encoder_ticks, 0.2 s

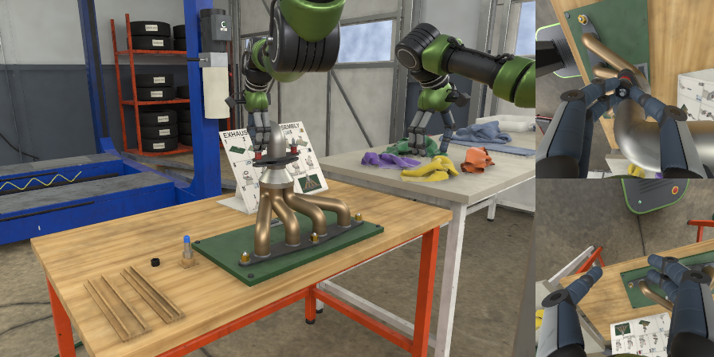R joints 3 -24 132 -42 -109 -96, 290 -300 282, 0 1 -100, 18 98 1, 62, tips 0 -40 145, 12 39 146, -12 39 147. L joints -27 35 61 -8 -62 -166, 654 -62 274, -10 3 -100, 96 -26 -10, 10, tips 0 14 145, 12 -15 146, -12 -10 147. Torso joints 791. Base. Camera -194 572 453, 76 -60 -25, -62 -78 -1
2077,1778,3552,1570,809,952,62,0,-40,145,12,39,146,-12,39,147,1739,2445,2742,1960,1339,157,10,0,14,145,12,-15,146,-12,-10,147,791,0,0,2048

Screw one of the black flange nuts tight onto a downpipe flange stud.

2077,1778,3551,1569,809,952,62,0,-40,145,12,39,147,-12,39,147,1740,2446,2742,1962,1339,154,16,0,18,145,12,-19,146,-12,-14,147,791,0,0,2048
